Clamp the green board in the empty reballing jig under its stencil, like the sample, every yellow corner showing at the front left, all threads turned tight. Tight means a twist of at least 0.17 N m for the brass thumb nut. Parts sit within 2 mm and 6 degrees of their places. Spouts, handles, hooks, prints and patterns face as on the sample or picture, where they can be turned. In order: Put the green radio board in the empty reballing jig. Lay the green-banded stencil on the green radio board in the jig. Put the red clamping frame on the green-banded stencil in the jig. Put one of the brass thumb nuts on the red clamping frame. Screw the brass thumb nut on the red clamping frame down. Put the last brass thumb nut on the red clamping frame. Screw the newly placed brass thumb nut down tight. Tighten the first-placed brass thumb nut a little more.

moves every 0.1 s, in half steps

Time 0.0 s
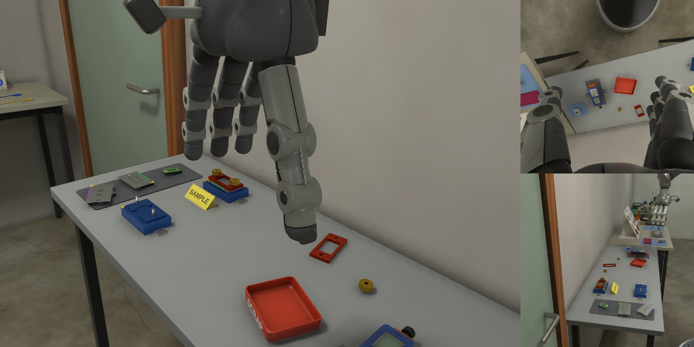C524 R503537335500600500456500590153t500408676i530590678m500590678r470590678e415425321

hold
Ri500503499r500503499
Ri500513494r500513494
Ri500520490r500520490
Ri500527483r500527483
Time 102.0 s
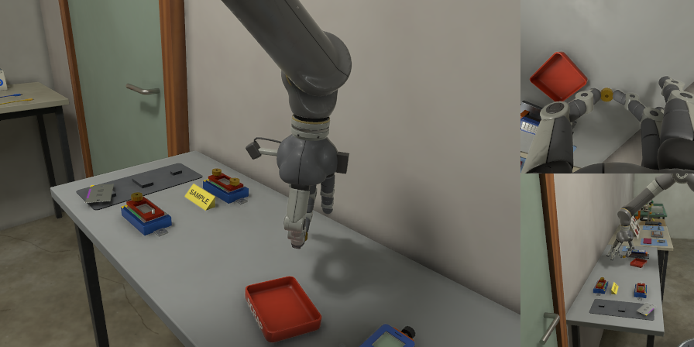C524 R522592398501600500521500598020t500477675i530596676m500519677r470603674e455464357

R417498534499402501500
R420498531500402503500
R423500531500404503500
R424500530500404500500
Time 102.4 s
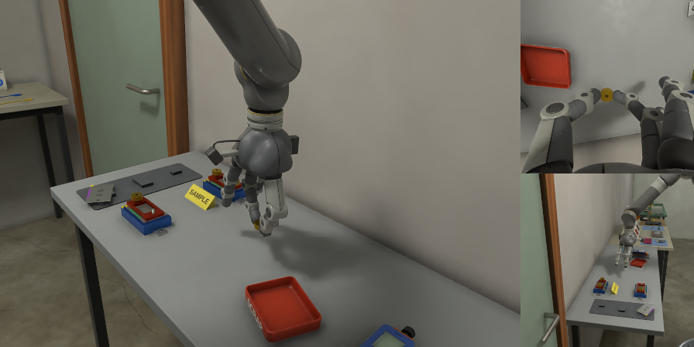C524 R504592405500600500448500585020t500477675i530596676m500519677r470603674e451457355

R423500531500404500500
R422498533500404503500
R420500531500402503500
R419500533500402500500
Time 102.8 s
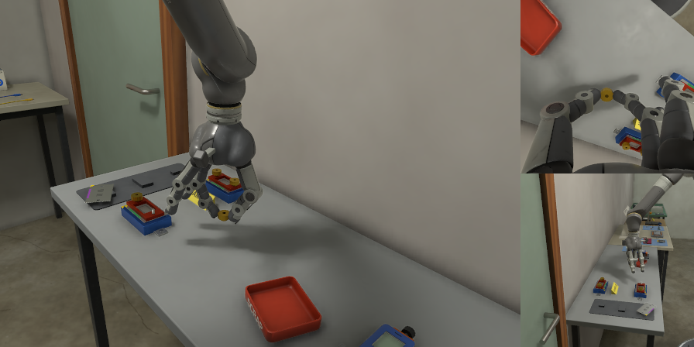C524 R486592412500600500403500525020t500477675i530596676m500519677r470603674e449454353

R413500536500404500500
R407500539499404501500
R400500540500404503500
R399500542501418501500
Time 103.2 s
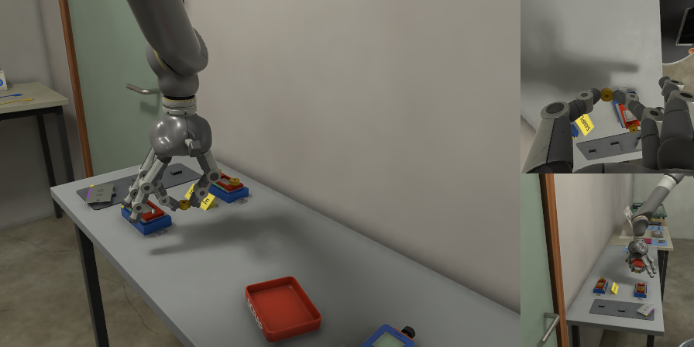C524 R465592421500600500411500454020t500477675i530596676m500519677r470603674e446452355

R405502539501442501500
R423510531500466500500
R450522521
R473522510500498503500
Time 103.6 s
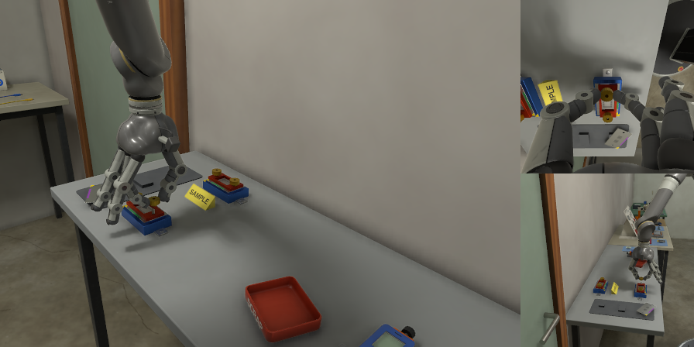C524 R450595427500600500424500435020t500477675i530596676m500519677r470603674e443452361

R492510503
hold
hold
hold
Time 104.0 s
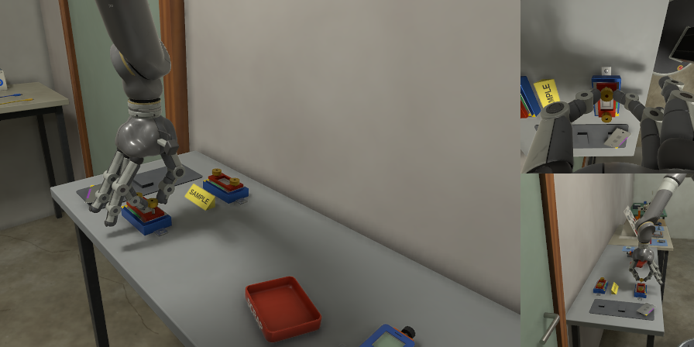C524 R450596428499600500424499435020t500477675i530596676m500519677r470603674e444453362

R500502500
R501506499500498497500
R501508499500490497500
R500506500500482500500
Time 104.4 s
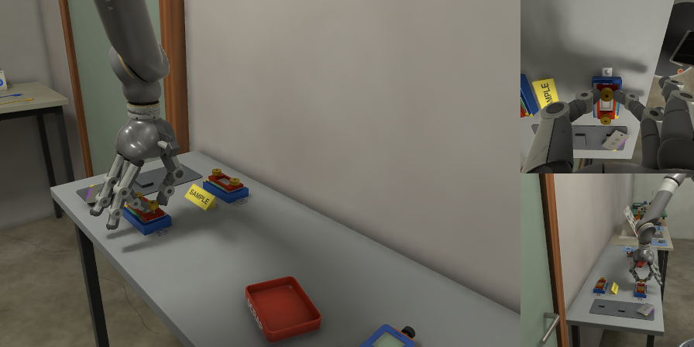C524 R450597428500600500427500431020t500477675i530596676m500519677r470603674e444454363

R500504500500476500500
R500506500500474500500
R499508499500480500500
R500506500500486500500
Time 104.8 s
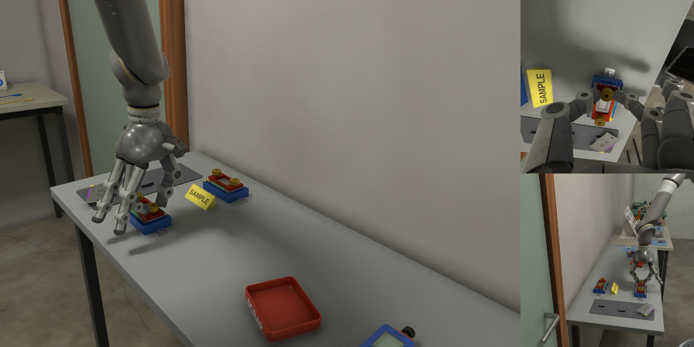C524 R450599428500600500440500420020t500476675i530596676m500519677r470603674e445455362

R500502500500492500500
R500500500
hold
hold
R500500500500528500500
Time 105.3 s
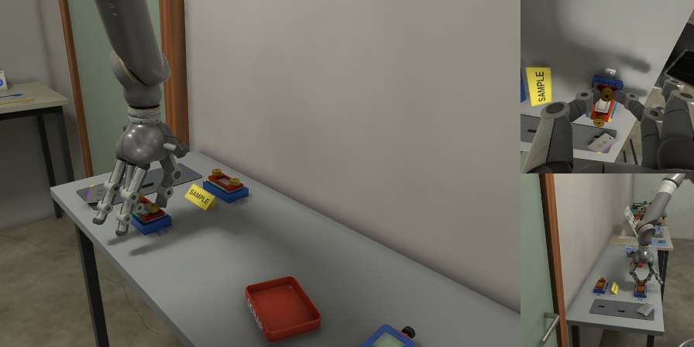C524 R450599428500600500442500419019t500477675i530596676m500519677r470603674e446456362

R500500500500558500500
R499500499500580500500e474486519
R499500499500596500500
R499500501500604500500
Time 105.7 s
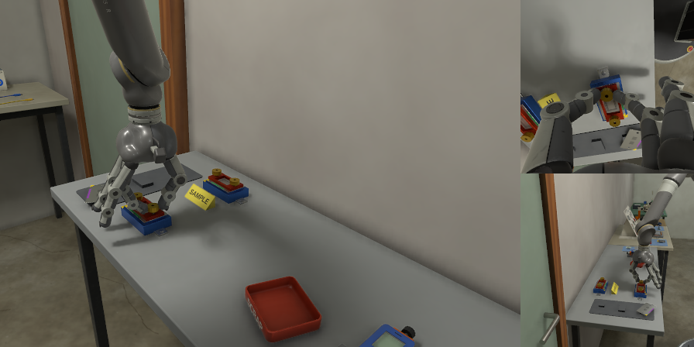C524 R450599428500600500407500464020t500477675i530596676m500519677r470603674e441453366

R499500501500606500500
R500500500500604500500
R500500500500604500500
R500500500500604500500
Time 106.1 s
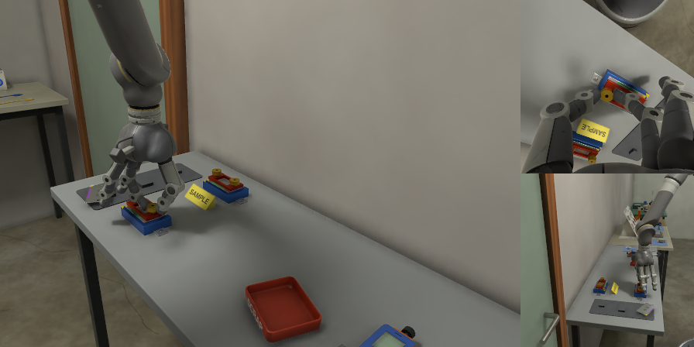C524 R450599428500600500410500544020t500477675i530596676m500519678r470603674e434451370

R500500500500604500500
R500500500500604500500
R500500500499604499500
R500500500499604499500
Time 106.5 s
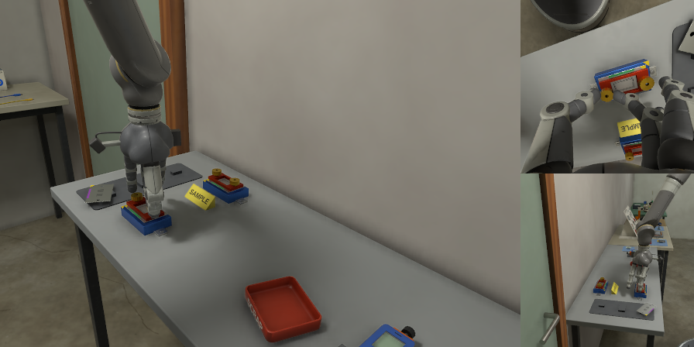C524 R450599428500600500470500595020t500477675i530596676m500519678r470603674e427449376

R500500500500606500500
R500500500500606500500
R500500500500604500500
R500500500500604500500
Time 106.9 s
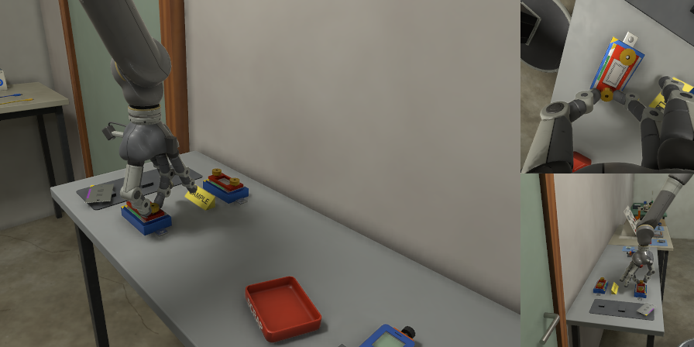C524 R450599428500600500549500587020t500477675i530596676m500519678r470603674e419449380

R501500499500604500500e460502525
R501500499500604500500
R500500500500604500500
R501500499500604500500
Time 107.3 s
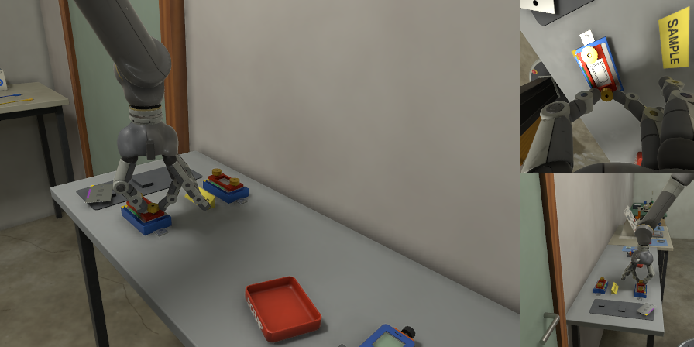C524 R450599428500600500597500524020t500477675i530596676m500519678r470603674e411450386

R501500499499604499500
R501500499500604497500
R500500497501604499500
R500500497500604500500
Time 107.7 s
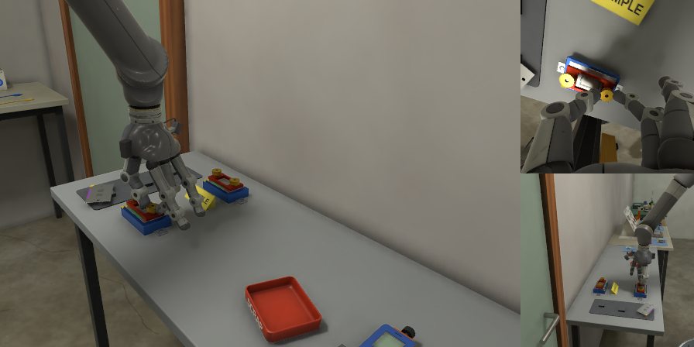C524 R450599428500600500584500446020t500477675i530596676m500519678r470603674e402452391

R500500500500604500500
R500500500499604499500
R500500497500604500500
R500500497501606499500
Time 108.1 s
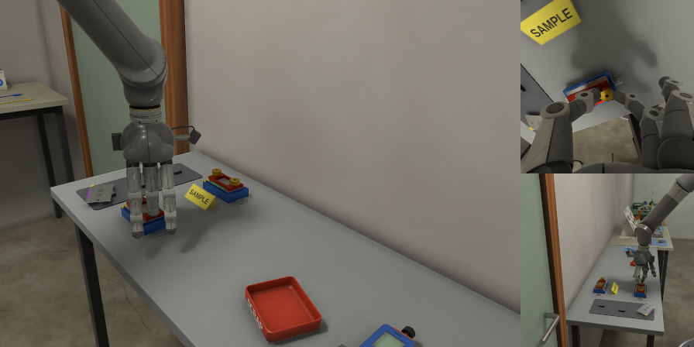C524 R450599428500600500519500402020t500477675i530596676m500519678r470603674e393456396

R499500499499602499500
R500500500499586499500
R500500500500566500500
R500500500500536500500
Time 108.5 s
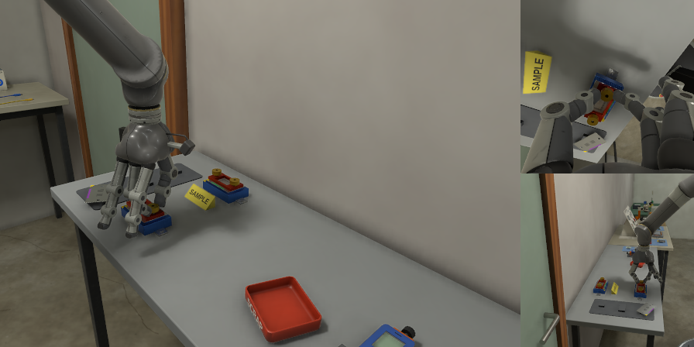C524 R450599428500600500459500409020t500477675i530596676m500519678r470603674e385461401

R500500500500510500500
hold
hold
R500500500500498500500t500506498i500499500m500493498r500504498
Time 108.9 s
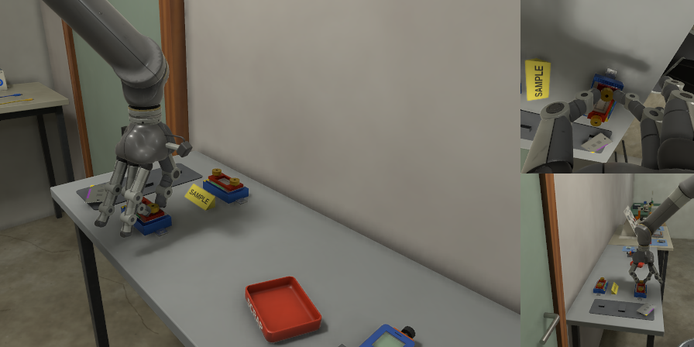C524 R450599428500600500449500414020t500477675i530596676m500519678r470603674e384461401

R500500500500494500500t500502499i500499500m500498499r500502499
R500500500500488500500t500499500i500501500m500501500r500499500
R500500500500484500500t500498500i500501500m500502500r500498501
R500500500500468500500t500497500m500502500
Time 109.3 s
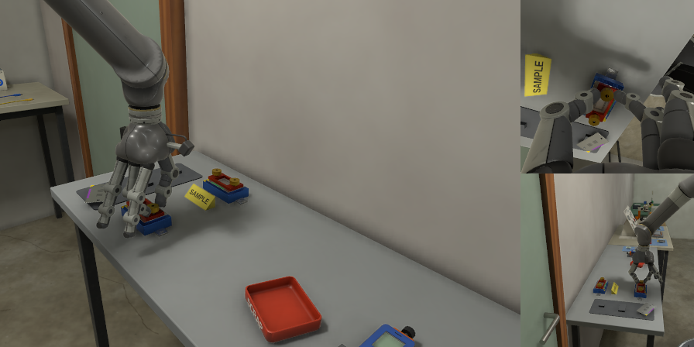C524 R450599428500600500457500410023t500476675i530596676m500521678r470602674e385461401

R500500500500450500500r500497502
R500498500500428500500t500499500i500509495m500502500r500507496
R501498499500408500500i500516491m500502500r500513491
R501500499500398500500i500520487m500502500r500517487
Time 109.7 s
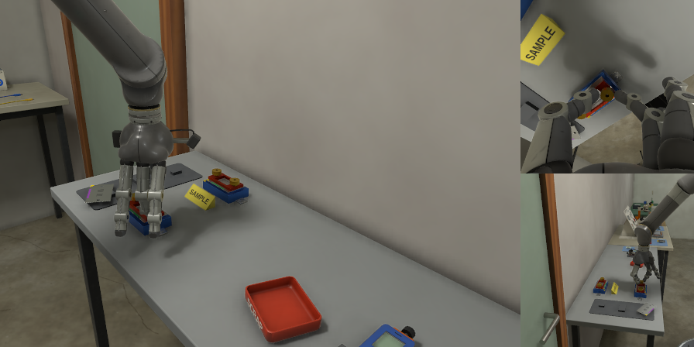C524 R450599428500600500509500400026t500474675i530604672m500523678r470608670e391456397

R500500500501398501500t500499500i500516489r500512491
R500498500501398501500i500513490
R500500500500398500500
R500500500500398500500i500505496r500505496
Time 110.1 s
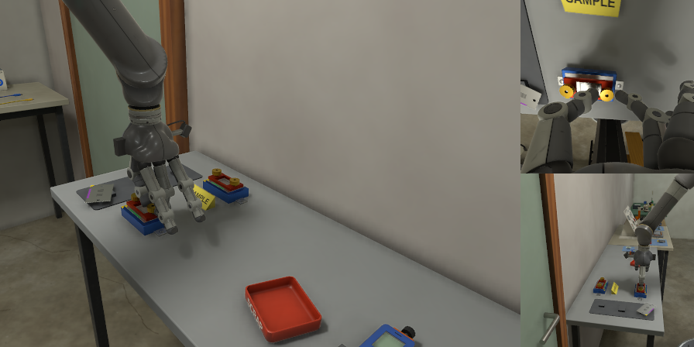C524 R450599428500600500578500437028t500473675i530622660m500524678r470619662e401452392

R500500500499398501500r500505495
R500498500499400501500i500501499r500505495
R500500500500398500500r500505496
R499500499500398500500
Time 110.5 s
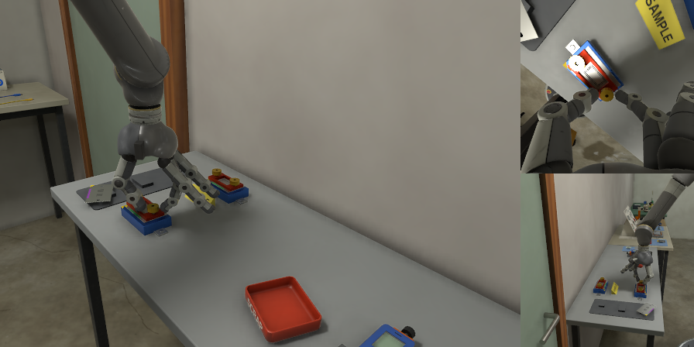C524 R450599428500600500599500512028t500473675i530623659m500524678r470621661e410450387

R500500497500400500500i500503497
R500498500500400503500
R500500500500398503500
R500500500500398500500
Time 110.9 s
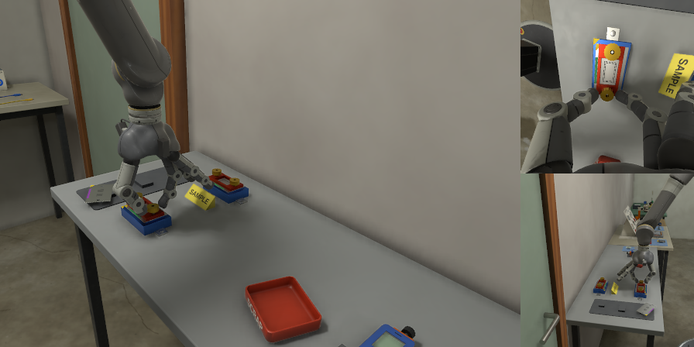C524 R450599428500600500561500579029t500473675i530622659m500524678r470625657e418449381

R499500499500400500500
R500500500500400500500
R501500499500398500500
R500500500499398501500e529504481
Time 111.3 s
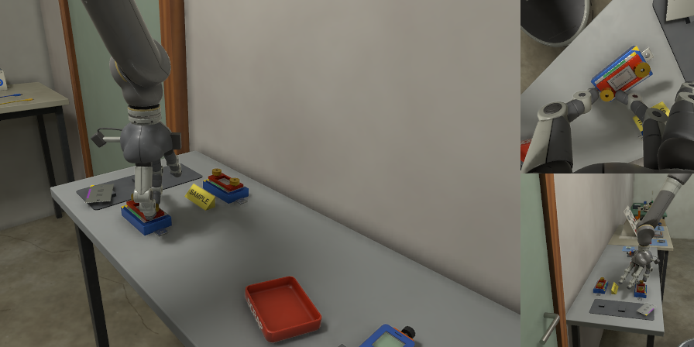C524 R450599428500600500486500599029t500473675i530622659m500524678r470625657e425449376

R500500500499398501500
R500500500500398500500
R500500500501398501500
R499500499501400501500
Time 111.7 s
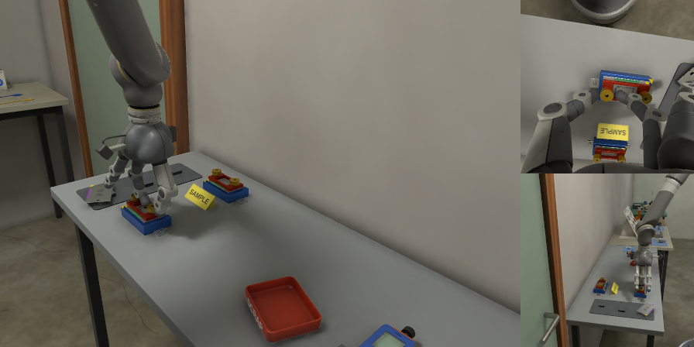C524 R450599428500600500419500559029t500473675i530622659m500524678r470625657e433451372

R500500500500400500500
R500500500500398500500
R500500500500398500500
R501500499500398500500
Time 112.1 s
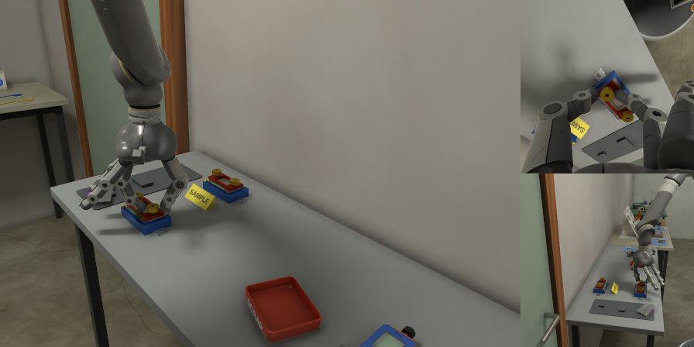C524 R450599428500600500401500484029t500473675i530622659m500524678r470625657e439453367

R499500499500402500500
R500500500500416500500
R500500500500434500500
R500500500500464500500
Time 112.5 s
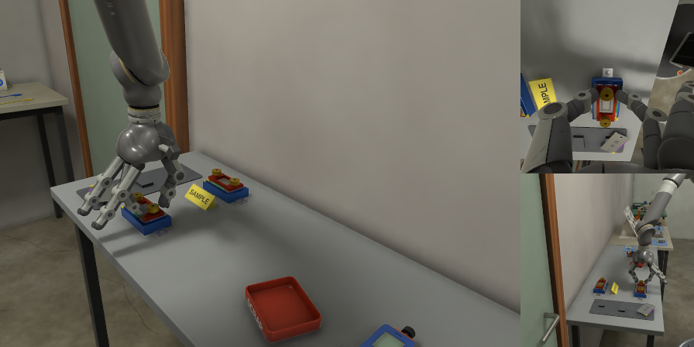C524 R450599428500600500431500427029t500473675i530622659m500524678r470625657e445456363

R500500500500490500500
hold
hold
R501500499500504500500t500503500i500502498m500496500
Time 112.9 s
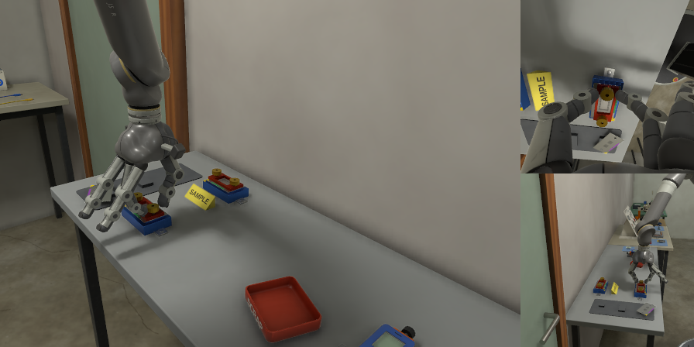C524 R450599428500600500435500424029t500473675i530622659m500524678r470625657e445456363

R501500499500508500500t500504500m500495500
R500500500500512500500
R500500500500516500500t500504500i500503497m500501500
R500500500500532500500t500501500m500497499r500499501
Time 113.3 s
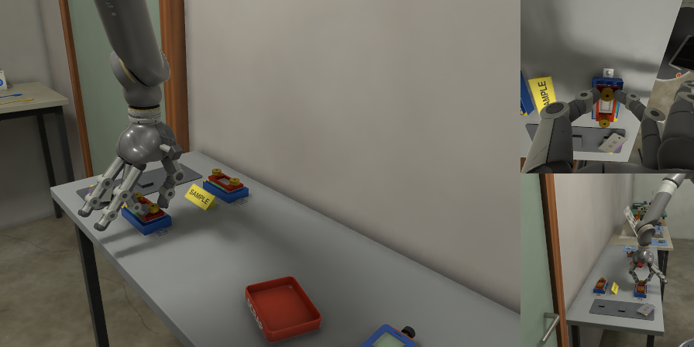C524 R450599428500600500428500430023t500476676i530621660m500522678r470625657e444455363

R500500500500550500500t500505498i500501499m500489496r500495504
R499500499500576500500t500509497i500497502m500483494r500493506e475488518
R500500500500598500500t500510496i500493505m500483494r500493506
R500498500500606500500t500510496i500493505r500492506
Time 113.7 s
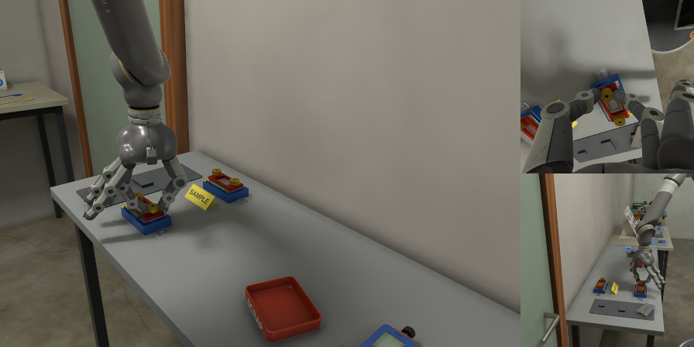C524 R450599428500600500402500479018t500477675i530614666m500519677r470619662e440453367

R500498500500606500500i500496503r500492506
R500498500500606500500t500510497i500499500r500492506
R500498500500606500500i500501499r500492505
R500498500500608500500r500492505
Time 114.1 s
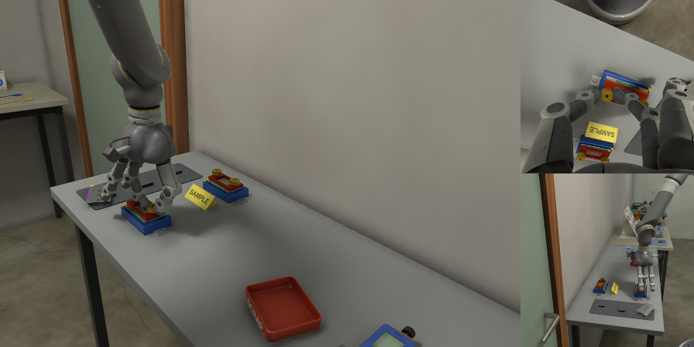C524 R450599428500600500419500558018t500478675i530605672m500519677r470609669e433451371

R501498499500608500500i500503498r500493504
R501498499499606499500r500492504
R500500500499606499500
R500500500500606500500m500484494r500494503
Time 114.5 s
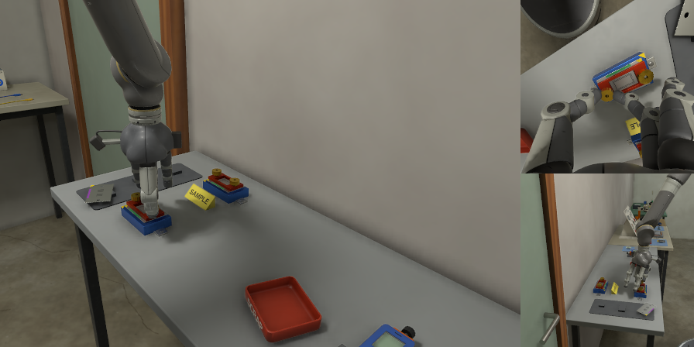C524 R450599428500600500489500599018t500478675i530604673m500519678r470600674e425450376

R501498499500606500500r500495502
R501500499500608500500e458498526
R501500499500606500500
R501498499499606499500
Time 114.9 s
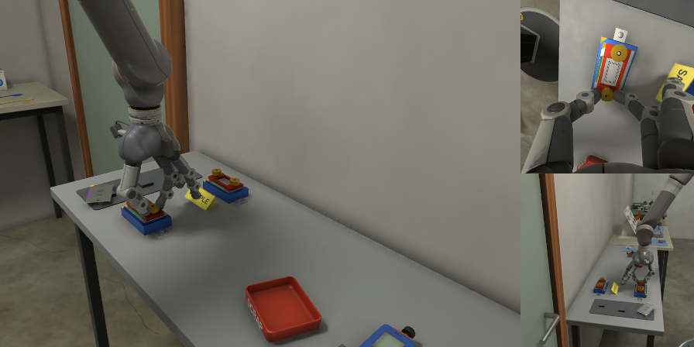C524 R450599428500600500566500576018t500478675i530604673m500519678r470595676e417449382

R501500499499606499500
R500500497500606500500
R500498497500606500500
R500498497500606500500
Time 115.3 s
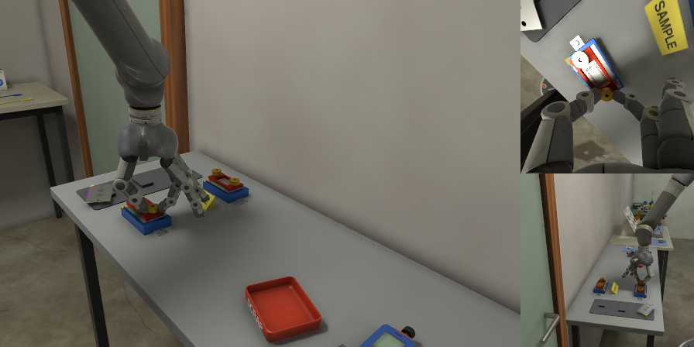C524 R450599428500600500599500513018t500478675i530604673m500519678r470595676e409450387

R499500499499608499500
R499500499499606499500
R499498499500606500500
R499498499500606500500
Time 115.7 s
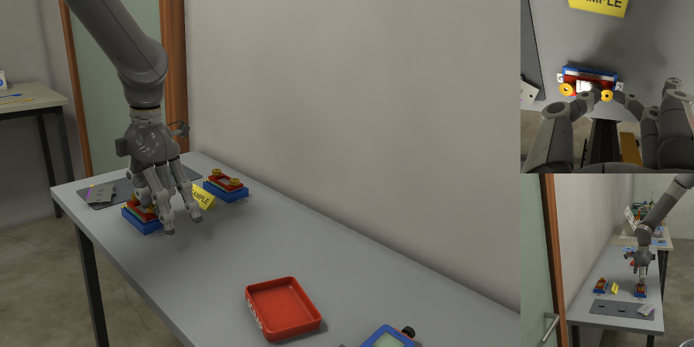C524 R450599428500600500569500428018t500478675i530604673m500519678r470595676e400453393

R499500499500606500500
R500500500500606497500
R500498500499606499500
R500498500500608500500
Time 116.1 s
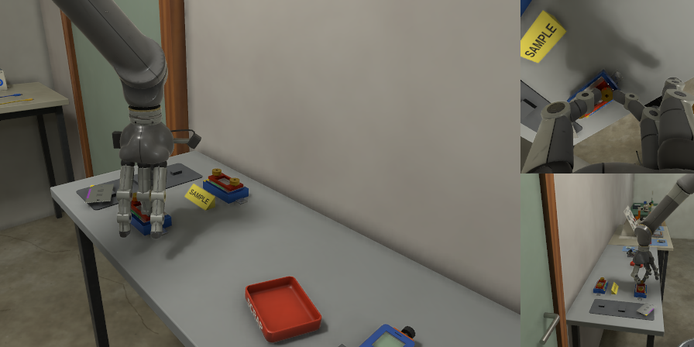C524 R450599428500600500493500400018t500478675i530604673m500519678r470595676e390458398

R500500500500604500500
R500498500501588499500
R500498500501566499500
R500498500500536500500
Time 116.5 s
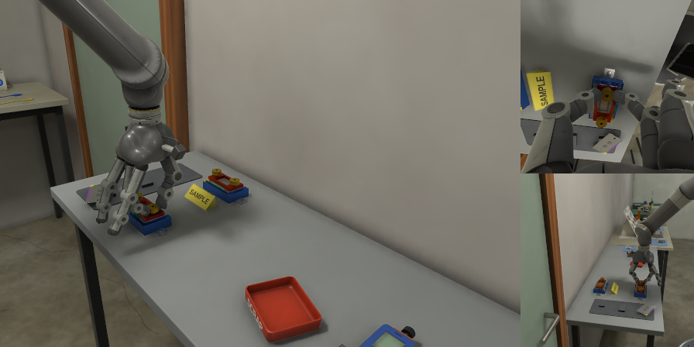C524 R450599428500600501432500427018t500478675i530604673m500519678r470595676e382463402

hold
hold
R500498500500494500500t500508497i500503498m500488496
R500498500500492500500t500503499i500501499m500496499
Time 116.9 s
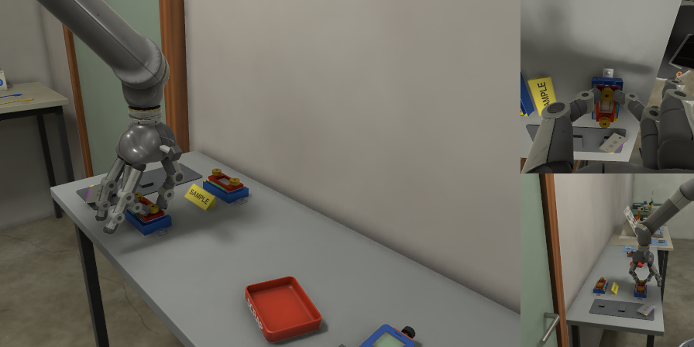C524 R450599428500600500430500429018t500478675i530604673m500519678r470595676e381464403

R500498500500490500500t500499500i500501500m500501500
R500500500500484500500t500498500m500502500
R500500500500468500500t500497500i500502499m500503500
R501500499500450500500t500497500
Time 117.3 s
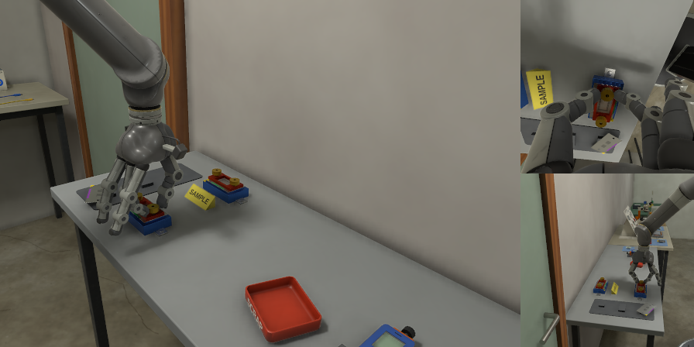C524 R450599428500600500437500422022t500476676i530604673m500522678r470595676e383462402

R500500497500424500500i500501500r500502499
R500500497500402500500t500499500i500501499
R500498500500394500500i500510493m500501500r500514492
R500498500500394500500i500512491r500517491
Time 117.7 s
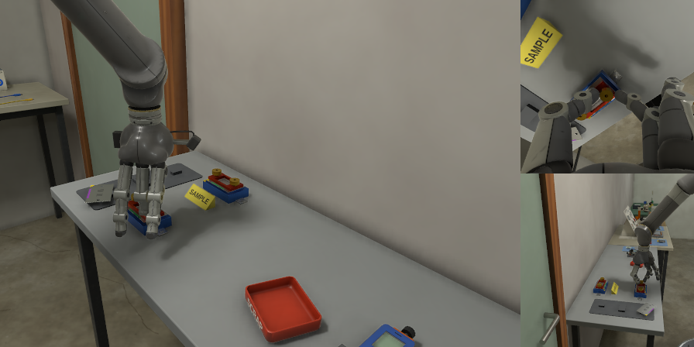C524 R450599428500600500506500400027t500474676i530605672m500523678r470599674e391457397

R500500500500394500500t500499500i500510493m500501500r500516490
R500500500500394500500i500512490r500514491
R500500500499394501500i500512491r500512491
R500498500499394501500r500509493
